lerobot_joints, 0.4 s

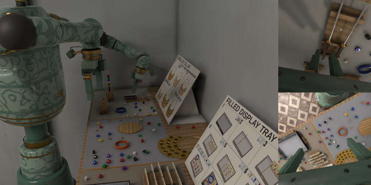R joints 105 48 -102 124 -116 100 -135, 364 -183 286, 0 0 -100, 0 100 0, 110. L joints 63 56 -88 53 -115 98 -21, 390 512 54, -33 -9 -94, 24 -97 0, 23. Torso joints 454. Base. Camera 651 -1083 591, -13 94 -32, 99 13 -4
{"right_j1.pos": 104.7, "right_j2.pos": 47.6, "right_j3.pos": -101.9, "right_j4.pos": 124.4, "right_j5.pos": -115.7, "right_j6.pos": 99.9, "right_j7.pos": -135.1, "right_grip.pos": 100, "left_j1.pos": 62.6, "left_j2.pos": 56.4, "left_j3.pos": -88.0, "left_j4.pos": 53.3, "left_j5.pos": -115.4, "left_j6.pos": 97.7, "left_j7.pos": -20.6, "left_grip.pos": 21, "t1.pos": 454.0, "forward.pos": 0.0, "left.pos": 0.0, "turn_left.pos": 0.0}

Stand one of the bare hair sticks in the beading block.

{"right_j1.pos": 104.7, "right_j2.pos": 47.6, "right_j3.pos": -101.9, "right_j4.pos": 124.4, "right_j5.pos": -115.7, "right_j6.pos": 99.9, "right_j7.pos": -135.1, "right_grip.pos": 100, "left_j1.pos": 60.6, "left_j2.pos": 51.9, "left_j3.pos": -87.6, "left_j4.pos": 46.2, "left_j5.pos": -114.2, "left_j6.pos": 95.3, "left_j7.pos": -22.9, "left_grip.pos": 0, "t1.pos": 454.0, "forward.pos": 0.2, "left.pos": 0.2, "turn_left.pos": 0.0}
